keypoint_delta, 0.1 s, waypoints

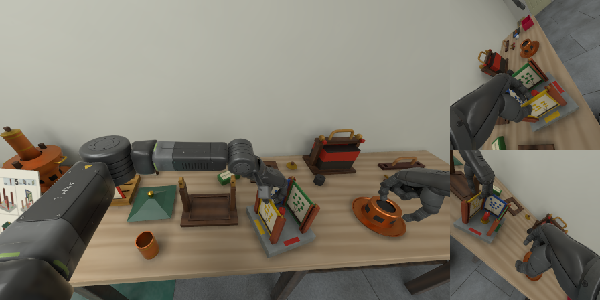R 409 357 244, 1 100 -1, -23 1 97, 25, tips 15 19 124, 15 75 125, 6 43 74, -10 40 66, -21 39 59. L 148 464 345, 3 100 1, -96 3 -28, 15, tips 15 -32 124, 23 -62 125, 7 -62 125, -10 -40 65, -22 -40 59. Base. Camera 660, 0 61 80, 100 0 0

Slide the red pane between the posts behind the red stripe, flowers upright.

R501500499497501506500500497t499500500i500500500m500500499r500500500l500501499 L464466508495501496503501499t500500500i500501500m500500500r500500501l500500500 B500500500
